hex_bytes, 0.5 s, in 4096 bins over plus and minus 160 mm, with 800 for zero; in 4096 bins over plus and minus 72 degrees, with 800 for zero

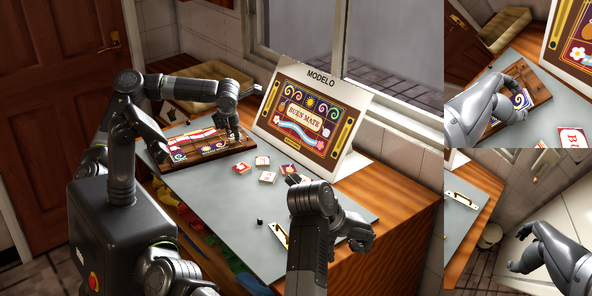R 220 776 751, 0 100 0, 93 0 38, 58, tips 15 10 125, 24 83 125, 7 83 126, -10 40 66, -22 39 60. L -16 855 1394, 15 99 -7, 31 -12 -94, 43, tips 15 -18 124, 23 -76 125, 7 -76 125, -10 -43 56, -22 -42 51. Base. Camera 1811, -4 54 84, 100 7 0

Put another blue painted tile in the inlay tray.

80080080080080080064C80080080080080080080080080080080080080080080080B77486380980B7C2B2B800800800800800800800800800800800800800800800800800800
